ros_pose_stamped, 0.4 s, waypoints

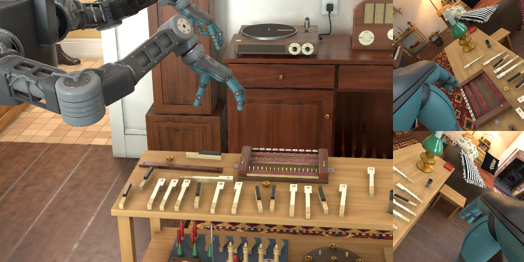R 588 -61 406, 0 0 -100, 100 0 0, 96, tips 15 -12 123, 21 106 124, 4 106 125, -13 107 122. L 466 373 441, 0 0 -100, -100 0 0, 96, tips 15 12 123, 24 -105 124, 6 -106 125, -10 -40 66. Base. Camera 843 -1672 1019, -18 90 -39, 98 18 -4
right_pose: {position: {x: 0.5878, y: -0.0605, z: 0.4064}, orientation: {x: 0.707, y: 0.707, z: 0.000, w: 0.000}}
right_gripper: {position: 0.0960}
right_thumb: {thumb_x: 0.0149, thumb_y: -0.0120, thumb_z: 0.1231}
right_index: {index_x: 0.0211, index_y: 0.1056, index_z: 0.1242}
right_middle: {middle_x: 0.0039, middle_y: 0.1063, middle_z: 0.1253}
right_ring: {ring_x: -0.0126, ring_y: 0.1067, ring_z: 0.1216}
left_pose: {position: {x: 0.4660, y: 0.3729, z: 0.4407}, orientation: {x: -0.707, y: 0.707, z: 0.000, w: 0.000}}
left_gripper: {position: 0.0960}
left_thumb: {thumb_x: 0.0150, thumb_y: 0.0123, thumb_z: 0.1230}
left_index: {index_x: 0.0239, index_y: -0.1054, index_z: 0.1244}
left_middle: {middle_x: 0.0059, middle_y: -0.1062, middle_z: 0.1253}
left_ring: {ring_x: -0.0099, ring_y: -0.0401, ring_z: 0.0661}
base: {forward: 0.0000, left: 0.0000, turn_left: 0.000}

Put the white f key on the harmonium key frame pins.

right_pose: {position: {x: 0.5869, y: -0.0604, z: 0.4062}, orientation: {x: 0.707, y: 0.707, z: 0.000, w: 0.000}}
left_pose: {position: {x: 0.4652, y: 0.3730, z: 0.4405}, orientation: {x: -0.707, y: 0.707, z: 0.000, w: 0.000}}
left_thumb: {thumb_x: 0.0150, thumb_y: 0.0120, thumb_z: 0.1231}
left_index: {index_x: 0.0235, index_y: -0.1055, index_z: 0.1243}
left_middle: {middle_x: 0.0055, middle_y: -0.1062, middle_z: 0.1253}
left_ring: {ring_x: -0.0099, ring_y: -0.0403, ring_z: 0.0660}
base: {forward: 0.0688, left: 0.0010, turn_left: 0.000}
